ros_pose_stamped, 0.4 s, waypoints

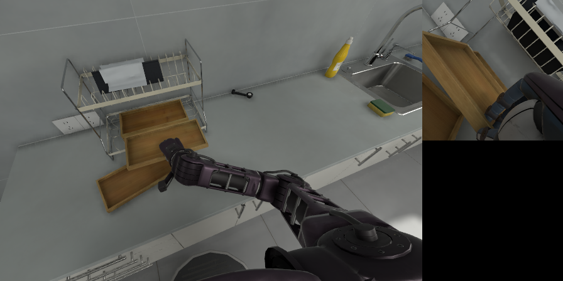R 486 24 924, 38 4 -92, 86 34 37, 1, tips 14 30 103, 17 45 106, 2 42 104, -11 40 102, -24 41 92. Base. Head -16 52. Camera 123 -22 1438, 59 -17 -79, -27 -96 0
pose: {position: {x: 0.4859, y: 0.0236, z: 0.9244}, orientation: {x: 0.558, y: 0.807, z: 0.127, w: 0.147}}
gripper: {position: 0.0012}
thumb: {thumb_x: 0.0137, thumb_y: 0.0299, thumb_z: 0.1035}
index: {index_x: 0.0174, index_y: 0.0453, index_z: 0.1057}
middle: {middle_x: 0.0020, middle_y: 0.0422, middle_z: 0.1043}
ring: {ring_x: -0.0110, ring_y: 0.0396, ring_z: 0.1021}
little: {little_x: -0.0236, little_y: 0.0405, little_z: 0.0916}
base: {forward: 0.0000, left: 0.0000, turn_left: 0.000}
head: {pan: -0.276, tilt: 0.909}

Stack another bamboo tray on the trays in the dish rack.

pose: {position: {x: 0.5633, y: 0.0492, z: 0.9263}, orientation: {x: 0.552, y: 0.810, z: 0.133, w: 0.148}}
gripper: {position: 0.0000}
thumb: {thumb_x: 0.0117, thumb_y: 0.0539, thumb_z: 0.0925}
index: {index_x: 0.0161, index_y: 0.0254, index_z: 0.0957}
middle: {middle_x: 0.0040, middle_y: 0.0332, middle_z: 0.0993}
ring: {ring_x: -0.0092, ring_y: 0.0353, ring_z: 0.0996}
little: {little_x: -0.0235, little_y: 0.0405, little_z: 0.0916}
